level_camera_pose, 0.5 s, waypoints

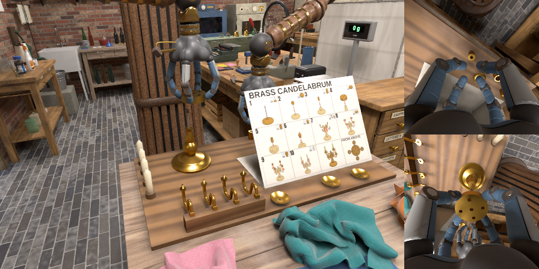R -39 249 808, 0 100 0, 22 0 98, 73, tips 0 -46 178, 46 0 178, 0 47 178, -47 0 178. L 199 407 948, 0 100 0, -14 0 99, 37, tips 0 29 179, 29 0 179, 0 -28 179, -29 0 179. Base. Camera 515, -2 44 90, 100 4 0
R490562452500600500522500598073t500500500i500500500m500500500r500500500 L550602487500600500486500599037t500500500i500500500m500500500r500500500 B500500500

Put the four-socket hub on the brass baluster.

R484568448500600500522500598058t500520492i470500487m500469487r531500487 L550602487499600500486500599037t500500499i501500500m500499500
